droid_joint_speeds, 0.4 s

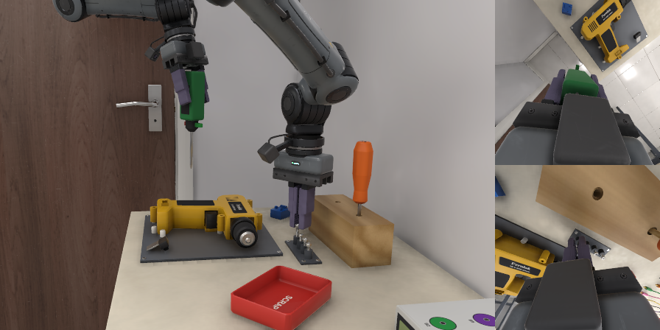R joints 26 20 -64 69 -54 -49 65, 368 -108 41, 0 0 -100, 67 -74 0, 8. L joints -34 38 -11 138 -60 -58 48, 197 172 240, 20 -26 -95, -76 -65 1, 46. Torso joints 702. Base. Camera 126 -878 297, 18 96 -19, 98 -18 2

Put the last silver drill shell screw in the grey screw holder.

[0.01, -0.03, -0.04, -0.10, 0.10, 0.04, -0.08, 0.81, 0.00, 0.00, 0.00, 0.00, 0.00, 0.00, 0.00, 0.61, 0.000, 0.000, 0.000, 0.000]
